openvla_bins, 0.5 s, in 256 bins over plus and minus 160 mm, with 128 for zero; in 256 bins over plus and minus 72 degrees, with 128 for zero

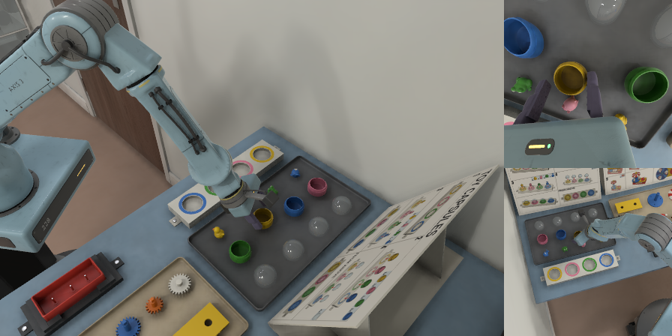R 13 126 870, 50 70 52, -26 69 -68, 60. Base. Camera 742, -1 -70 -71

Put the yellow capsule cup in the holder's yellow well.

128 128 129 128 128 128 159 128 128 128
